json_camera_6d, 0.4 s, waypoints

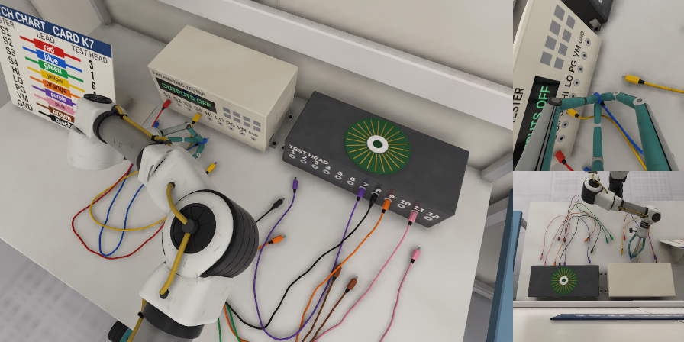R -162 -81 803, 56 -12 82, -51 73 46, 7, tips 0 -7 198, 11 4 199, -10 4 200. Base. Camera 724, 0 -45 -89
{"arm": {"position": [-0.162, -0.081, 0.803], "rotation": [0.655, 0.673, -0.343, -0.510, 0.729, 0.457], "gripper": 0.007, "thumb": [0.000, -0.007, 0.198], "index": [0.011, 0.004, 0.199], "middle": [-0.010, 0.004, 0.200]}, "base": [0.000, 0.000, 0.000]}

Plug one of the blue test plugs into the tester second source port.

{"arm": {"position": [-0.220, -0.113, 0.753], "rotation": [0.790, 0.546, -0.277, -0.397, 0.801, 0.448], "gripper": 0.000, "thumb": [0.000, -0.003, 0.197], "index": [-0.001, 0.000, 0.195], "middle": [0.002, -0.002, 0.195]}, "base": [0.000, 0.000, 0.000]}
